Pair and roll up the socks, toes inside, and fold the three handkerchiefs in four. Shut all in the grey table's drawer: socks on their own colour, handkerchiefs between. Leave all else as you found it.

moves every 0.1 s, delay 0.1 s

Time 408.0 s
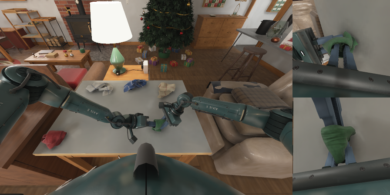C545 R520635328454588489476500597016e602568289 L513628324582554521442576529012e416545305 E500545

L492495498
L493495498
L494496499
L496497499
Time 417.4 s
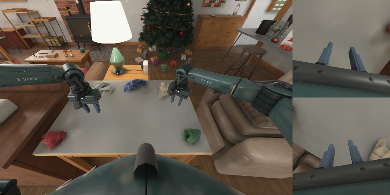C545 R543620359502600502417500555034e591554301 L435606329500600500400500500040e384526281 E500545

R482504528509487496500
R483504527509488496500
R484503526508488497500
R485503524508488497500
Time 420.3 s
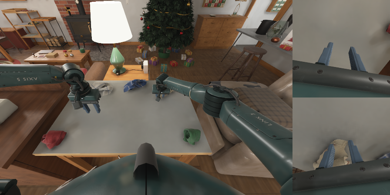C545 R524636389503593538400500509034e558563306 L435606329500600500400500500040e384526281 E500545

hold
hold
hold
R500500500500500500493
hold
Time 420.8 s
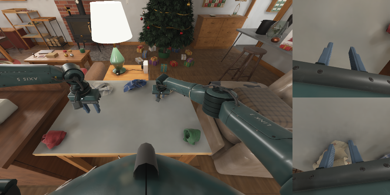C545 R524637389504593538400500509033e558563306 L435606329500600500400500500040e384526281 E500545

R500500500500500500493
hold
R500500500500500500493
hold
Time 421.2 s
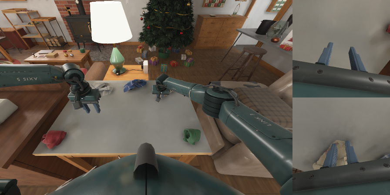C545 R524637389504593538400500509014e558563306 L435606329500600500400500500040e384526281 E500545

R500500500500500500495
hold
R500500500500500500497
hold
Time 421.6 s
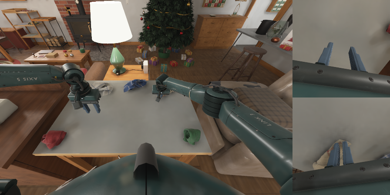C545 R524637389504593538400500509004e558563306 L435606329500600500400500500040e384526281 E500545

R500500500500500500497
hold
hold
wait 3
R500494499
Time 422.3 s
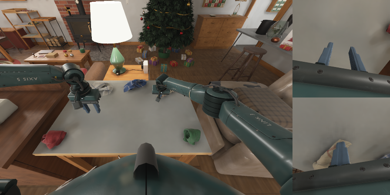C545 R524637389504593538400500509000e558563306 L435606329500600500400500500040e384526281 E500545

R500487498
R501481497
R500479496
R500477496
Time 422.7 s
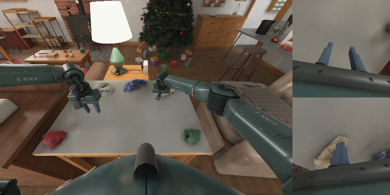C545 R524632388504593538400500509000e562560307 L435606329500600500400500500040e384526281 E500545

R500476495
R499474495
R499472494500501501500
R498468492501502500500
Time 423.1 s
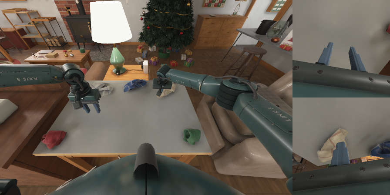C545 R524621386504592538400500509000e568555308 L435606329500600500400500500040e383526281 E500545

R497465491502502500500
R496463490503502500500
R496461489503503500500
R494459488503503499500
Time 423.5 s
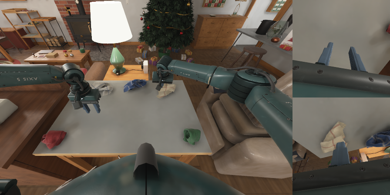C545 R523606382504591541401500511000e575547308 L435606329500600500400500500040e384526281 E500545

R494458488504504499500
R494457487505504499500
R494456487505504499500
R493456487505504499500
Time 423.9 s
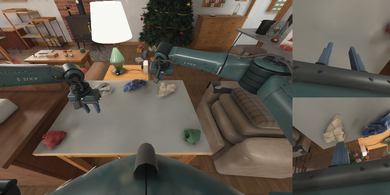C545 R521587376508588546401500517000e578538308 L435606329500600500400500500040e384526281 E500545

R493457486505504499500
R493458486504505499500
R493458487504505499500
R493459488505504499500
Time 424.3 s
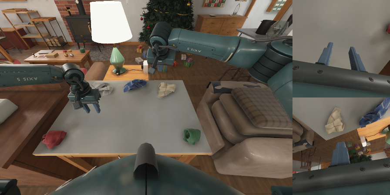C545 R518568370512584552403500523000e578528307 L435606329500600500400500500040e384526281 E500545

R493462488505504499500
R494465488504504498500
R494467489504504498500
R495471491504503499500
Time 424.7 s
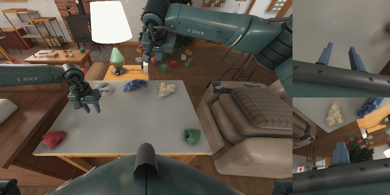C545 R515551365517580557404500529000e575519306 L435606329500600500400500500040e384526281 E500545

R496475492503503499500
R497479494502502499500
R497483495502502499500
R499491497
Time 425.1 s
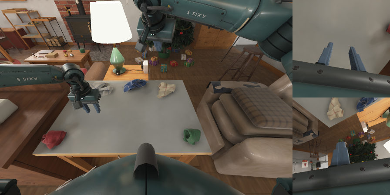C545 R513540361521577560406500533000e572513305 L435606329500600500400500500040e384526281 E500545

hold
hold
hold
hold
